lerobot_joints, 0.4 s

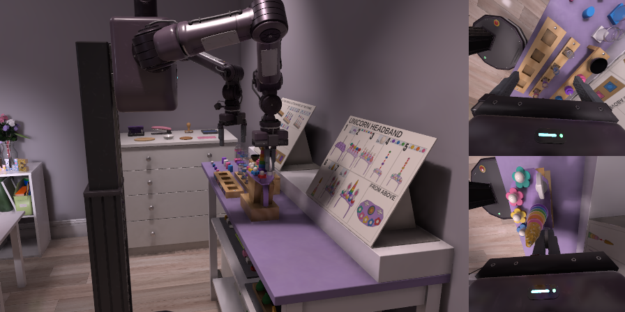R joints 106 22 -127 107 -56 5 -98, 426 -95 173, 1 -1 -100, 100 0 1, 5. L joints 106 68 -125 118 -69 -5 78, 381 305 183, 0 0 -100, 87 50 0, 110. Torso joints 847. Base. Camera 57 -1337 514, 19 95 -23, 98 -20 -1
{"right_j1.pos": 105.7, "right_j2.pos": 22.0, "right_j3.pos": -127.5, "right_j4.pos": 106.6, "right_j5.pos": -56.3, "right_j6.pos": 5.1, "right_j7.pos": -98.4, "right_grip.pos": 5, "left_j1.pos": 105.6, "left_j2.pos": 68.3, "left_j3.pos": -125.2, "left_j4.pos": 118.4, "left_j5.pos": -68.7, "left_j6.pos": -4.6, "left_j7.pos": 77.5, "left_grip.pos": 100, "t1.pos": 847.2, "forward.pos": 0.0, "left.pos": 0.0, "turn_left.pos": 0.0}

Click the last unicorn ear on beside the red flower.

{"right_j1.pos": 104.2, "right_j2.pos": 21.0, "right_j3.pos": -129.2, "right_j4.pos": 104.8, "right_j5.pos": -54.0, "right_j6.pos": 4.7, "right_j7.pos": -99.1, "right_grip.pos": 0, "left_j1.pos": 105.6, "left_j2.pos": 67.7, "left_j3.pos": -125.0, "left_j4.pos": 117.7, "left_j5.pos": -68.9, "left_j6.pos": -4.0, "left_j7.pos": 77.5, "left_grip.pos": 100, "t1.pos": 845.1, "forward.pos": 0.0, "left.pos": 0.2, "turn_left.pos": 0.0}
